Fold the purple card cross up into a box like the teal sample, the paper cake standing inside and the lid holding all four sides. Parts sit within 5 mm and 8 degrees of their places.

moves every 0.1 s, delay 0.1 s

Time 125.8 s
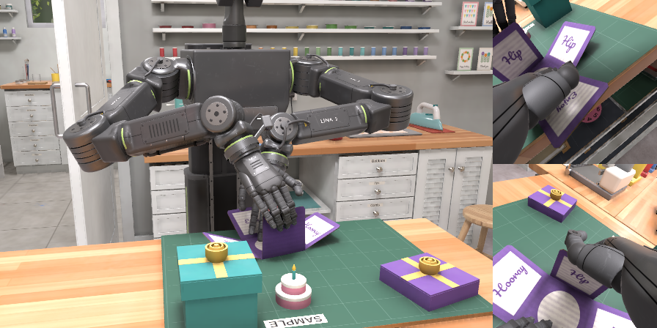C514 R515573448526594524545510411000t545574561i518579605m503579605r490579602l476588585e422548480 L503589475471595511497488599036t546424557i522379581m503372587r484379582l468397572e586536522

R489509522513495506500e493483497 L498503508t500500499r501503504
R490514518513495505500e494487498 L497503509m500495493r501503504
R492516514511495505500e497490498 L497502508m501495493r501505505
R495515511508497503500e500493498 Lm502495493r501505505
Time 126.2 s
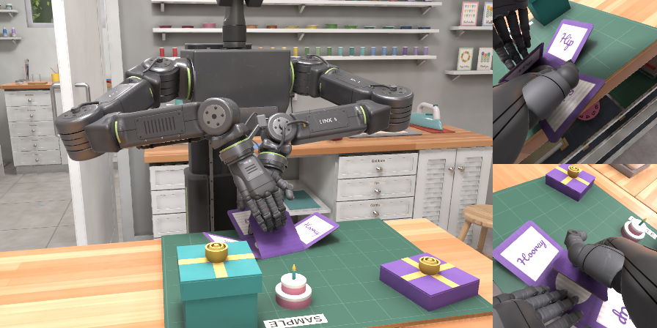C514 R510577457517590541549528418000t545574561i518579605m503579605r490580602l476588585e419541479 L503589477471595512497487599038t546424557i522379581m503367581r485376579l468397572e586536522

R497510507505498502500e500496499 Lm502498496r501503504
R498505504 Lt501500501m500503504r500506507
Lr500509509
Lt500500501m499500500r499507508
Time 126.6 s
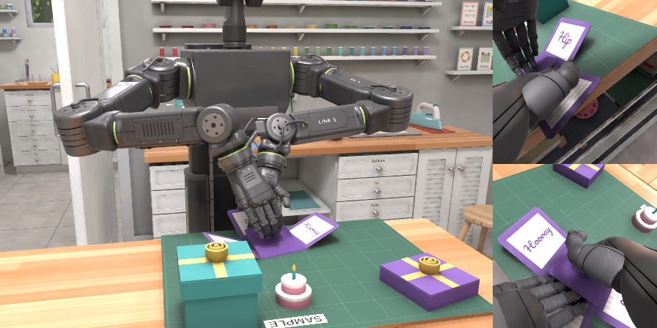C514 R509579458515589544550532420000t545574561i518579605m503579605r490581602l476588585e418540479 L502589477471595512497486599038t547424557i522379581m504368582r486376579l468397572e585536522

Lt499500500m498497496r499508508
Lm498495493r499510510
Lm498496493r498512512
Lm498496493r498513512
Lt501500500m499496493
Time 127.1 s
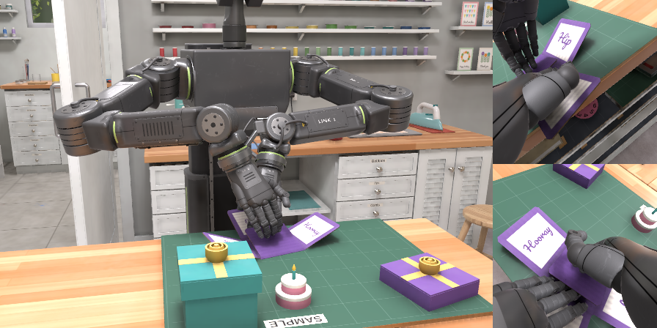C514 R509579458515589544550531420000t545574561i518579605m503579605r491581601l476588585e418540479 L502589478471595512497486599038t546424557i522379581m503367580r485377580l468397572e585536522

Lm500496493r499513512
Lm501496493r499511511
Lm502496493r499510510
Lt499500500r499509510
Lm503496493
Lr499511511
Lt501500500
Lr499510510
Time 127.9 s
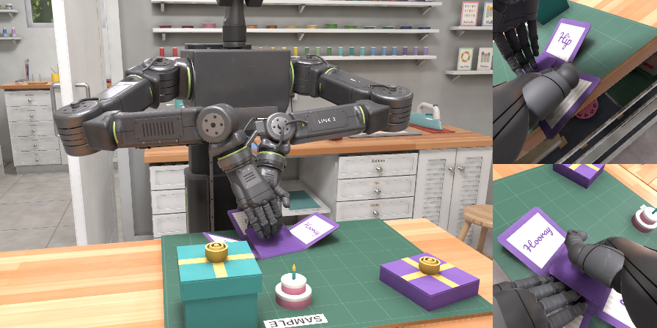C514 R509579458515589544550531420000t545574561i518579605m503579605r490582601l476588585e418540479 L502589478471595512497486599038t546424557i522379581m504367581r485377580l468397572e585536522

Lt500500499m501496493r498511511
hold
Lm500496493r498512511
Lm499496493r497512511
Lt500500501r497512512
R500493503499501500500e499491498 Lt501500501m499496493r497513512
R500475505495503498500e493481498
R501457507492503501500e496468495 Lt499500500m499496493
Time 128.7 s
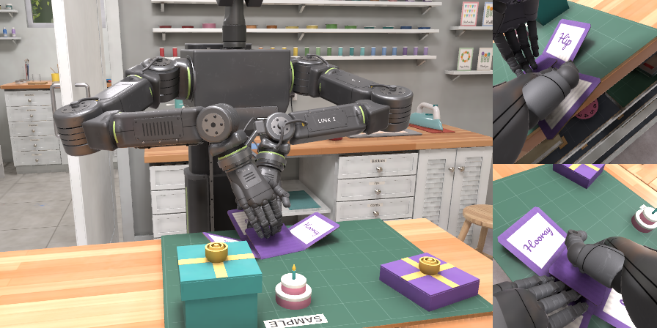C514 R509578459515589543550531419000t545574561i518579605m503579605r490581602l476588585e417537479 L502589477471595512497487599039t546424557i522379581m503366579r485378581l468397572e585536522

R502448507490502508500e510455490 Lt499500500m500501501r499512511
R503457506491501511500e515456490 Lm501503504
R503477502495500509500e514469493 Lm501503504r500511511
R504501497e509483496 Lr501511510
